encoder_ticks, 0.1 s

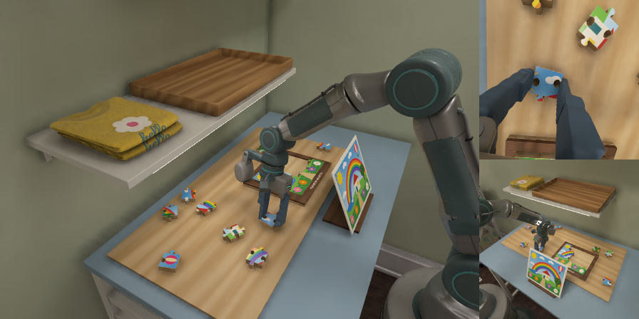R joints -4 25 107 15 49 78, 540 89 28, -2 20 -98, 99 11 0, 44. Torso joints 18. Base. Camera 75 653 694, 60 -59 -54, -71 -71 -1
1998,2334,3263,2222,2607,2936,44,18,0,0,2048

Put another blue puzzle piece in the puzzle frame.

1997,2324,3249,2216,2633,2946,34,18,0,0,2048
